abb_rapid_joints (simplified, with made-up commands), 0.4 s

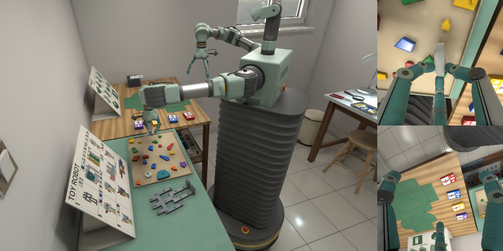R joints 103 29 -82 108 -118 124 128, 442 -102 310, 0 0 -100, 0 100 0, 142, tips 0 -82 147, 71 41 147, -71 41 147. L joints 89 50 -109 93 -116 83 20, 513 320 65, 0 0 -100, 100 1 0, 20, tips 0 18 147, 16 -9 147, -14 -9 147. Torso joints 392. Base. Camera -230 1049 748, 47 -70 -54, -83 -55 -1
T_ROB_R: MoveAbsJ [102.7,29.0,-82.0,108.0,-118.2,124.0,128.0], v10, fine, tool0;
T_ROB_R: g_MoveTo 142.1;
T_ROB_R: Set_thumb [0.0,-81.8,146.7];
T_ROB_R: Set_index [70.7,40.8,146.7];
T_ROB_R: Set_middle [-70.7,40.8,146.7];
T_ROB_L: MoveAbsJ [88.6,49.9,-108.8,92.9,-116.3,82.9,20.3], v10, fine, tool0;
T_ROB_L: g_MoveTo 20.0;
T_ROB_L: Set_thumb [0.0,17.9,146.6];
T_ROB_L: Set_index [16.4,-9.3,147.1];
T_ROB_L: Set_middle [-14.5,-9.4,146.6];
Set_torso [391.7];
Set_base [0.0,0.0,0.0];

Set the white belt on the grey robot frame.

T_ROB_R: MoveAbsJ [102.7,29.0,-82.0,107.9,-118.2,124.0,127.9], v10, fine, tool0;
T_ROB_L: MoveAbsJ [94.4,68.6,-114.5,110.8,-120.8,83.5,-1.6], v300, fine, tool0;
T_ROB_L: g_MoveTo 4.9;
T_ROB_L: Set_thumb [0.0,12.9,144.6];
T_ROB_L: Set_index [9.4,-5.3,144.1];
T_ROB_L: Set_middle [-11.0,-7.6,145.1];
Set_base [-0.1,-0.1,0.0];
